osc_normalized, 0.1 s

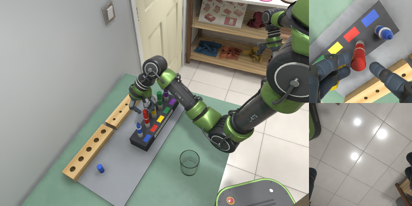R 660 -186 82, 0 0 -100, 100 0 0, 126, tips 0 -75 146, 12 74 147, -12 74 147. L 413 548 177, 1 -2 -100, -3 100 -2, 26, tips 0 22 145, 12 -21 147, -12 -22 147. Base. Camera -204 572 935, 64 -8 -76, -20 -98 -8

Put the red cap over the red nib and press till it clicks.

[0.000, 0.000, 0.000, 0.000, 0.000, 0.000, -1.00, 0.000, 0.000, 0.000, 0.000, 0.000, 0.000, 0.000, 0.000, 0.000, 0.003, -0.027, 0.011, 0.000, 0.000, 0.000, 0.72, 0.000, -0.014, 0.000, 0.000, 0.015, 0.000, 0.000, 0.019, 0.000, 0.000, 0.000, 0.000]
